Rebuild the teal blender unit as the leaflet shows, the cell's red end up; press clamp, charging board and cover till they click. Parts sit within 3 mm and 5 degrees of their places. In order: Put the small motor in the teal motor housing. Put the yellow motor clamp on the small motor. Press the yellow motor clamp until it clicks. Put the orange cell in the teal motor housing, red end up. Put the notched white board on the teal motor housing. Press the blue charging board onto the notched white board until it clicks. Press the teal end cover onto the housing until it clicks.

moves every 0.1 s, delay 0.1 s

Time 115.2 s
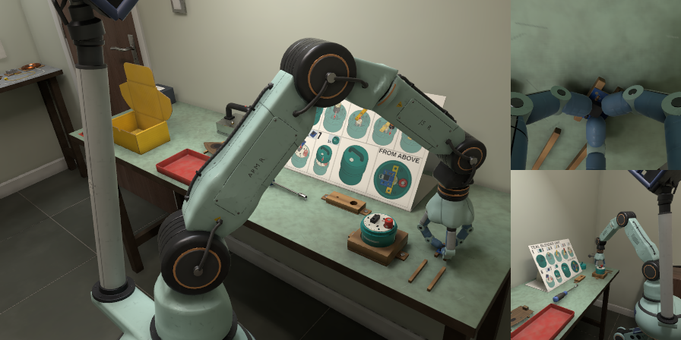C530 R589668437500600500573500432012t500487633i512507633m488507633e520554423

Rt500509493i487492489m513492489
R500501500i488493491
Rm513493491
R500501500
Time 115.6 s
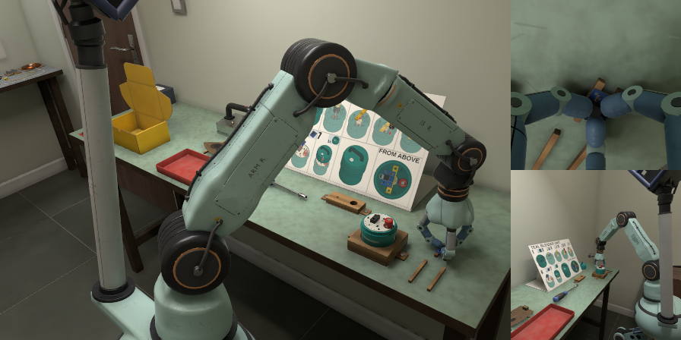C530 R589669437500600500573500432010t500488631i512507631m488507632e520555423

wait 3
R500493500
R498484500
R494475502
R488468504
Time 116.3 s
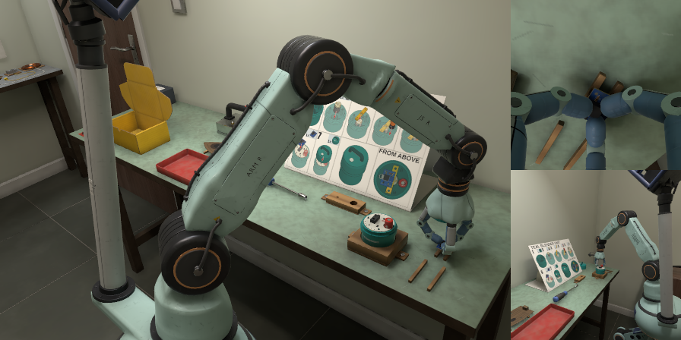C530 R589664437500600500573500432010t500488631i512507632m488507632e519553423

R480464505
R474464507
R470466509
R467468510
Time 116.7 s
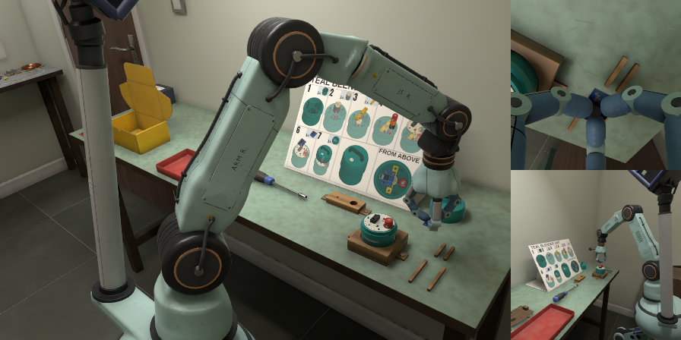C530 R579649440501600500573500432010t500488631i512507632m488507632e507544422

R463475511
R460483512
R462493511
R466502510499500501500
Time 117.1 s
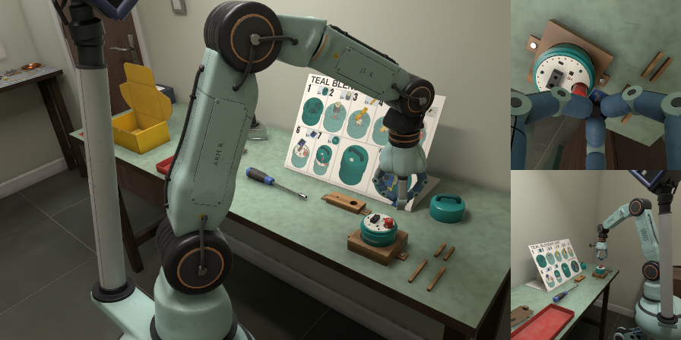C530 R563639445501600500573499432010t500488631i512507632m488507632e492536420

R475510508
R484514506
R492513503
R497509501
